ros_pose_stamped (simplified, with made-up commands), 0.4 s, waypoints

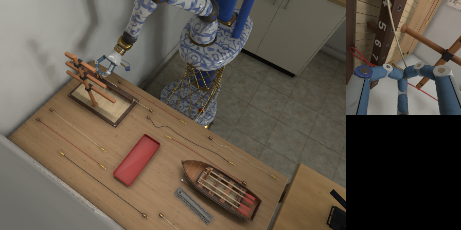R 575 -305 115, 87 -15 -48, 46 -11 88, 4, tips 0 -9 130, 10 4 132, -10 4 132. Base. Camera 1043 387 1152, -42 -22 -88, -55 83 6
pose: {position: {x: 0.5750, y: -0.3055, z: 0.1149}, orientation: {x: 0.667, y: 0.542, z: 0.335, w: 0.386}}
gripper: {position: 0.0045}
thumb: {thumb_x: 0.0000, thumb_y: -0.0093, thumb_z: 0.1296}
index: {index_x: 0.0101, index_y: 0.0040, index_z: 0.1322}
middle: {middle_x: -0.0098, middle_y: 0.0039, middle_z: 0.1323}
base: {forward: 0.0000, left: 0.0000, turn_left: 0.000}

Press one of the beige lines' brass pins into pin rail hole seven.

pose: {position: {x: 0.5742, y: -0.3056, z: 0.1075}, orientation: {x: 0.671, y: 0.542, z: 0.326, w: 0.387}}
gripper: {position: 0.0000}
thumb: {thumb_x: 0.0000, thumb_y: -0.0078, thumb_z: 0.1291}
index: {index_x: 0.0016, index_y: 0.0010, index_z: 0.1267}
middle: {middle_x: -0.0008, middle_y: 0.0007, middle_z: 0.1259}
